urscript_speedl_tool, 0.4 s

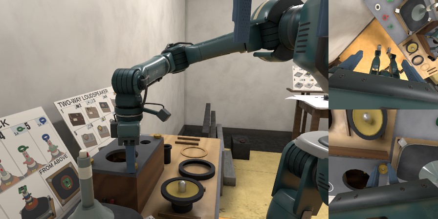R -85 269 540, -1 100 -1, 8 0 -100, 23. L 131 -27 285, 0 100 0, -38 0 93, 110. Base. Camera 417, 0 23 97, 100 1 0

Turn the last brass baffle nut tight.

speedl(in_tool([-0.002, 0.001, -0.002, 0.01, 0.00, 2.13]), a=5) # right
rq_move(255) # right
speedl(in_tool([0.000, 0.000, 0.000, 0.00, 0.00, 0.00]), a=5) # left
rq_move(0) # left
set_base([0.000, 0.000, 0.000])
